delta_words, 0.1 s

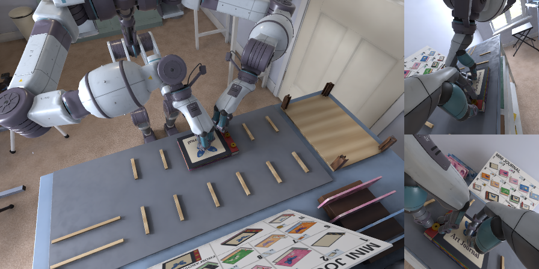R -18 601 430, 1 100 0, 50 0 -87, 0, tips 21 49 152, 33 69 154, 8 68 153. L 61 598 497, -7 99 -9, 58 11 81, 9, tips 21 -41 153, 34 -74 155, 9 -67 155. Base. Camera 1449, -2 80 60, 100 3 0

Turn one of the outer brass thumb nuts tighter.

R left 1 down 14 tipleft 1t501502499i500499500m500500500 L right 1 down 1 near 1 tipaway 0 close 9t502482495i498509498m500505496
